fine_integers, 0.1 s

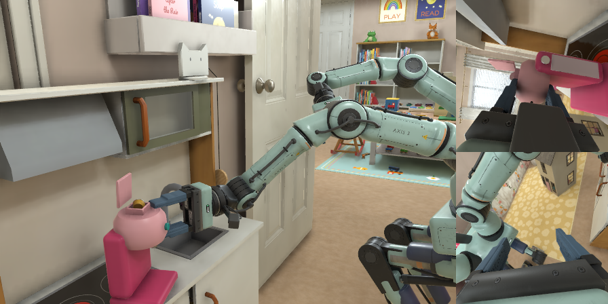R 281 177 253, -65 44 -62, 72 63 -30, 94. L 349 795 159, 11 99 -1, 0 -1 -100, 58. Camera -236 1169 464, 69 -68 -24, -71 -71 -2
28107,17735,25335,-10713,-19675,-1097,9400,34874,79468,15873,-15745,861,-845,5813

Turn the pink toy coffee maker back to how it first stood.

28096,17717,25348,-10713,-19681,-1098,9400,34963,79418,15774,-15667,852,-879,4807
